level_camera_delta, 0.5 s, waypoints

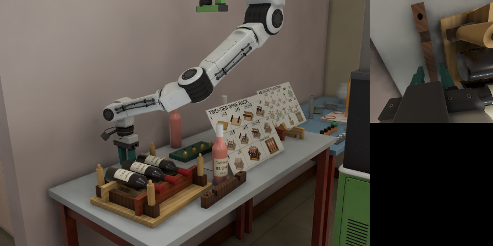R -241 556 1392, 0 100 0, 76 0 -64, 40. Base. Camera 619, -1 27 96, 100 3 0

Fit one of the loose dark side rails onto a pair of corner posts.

R499534500500500501500 B500500500
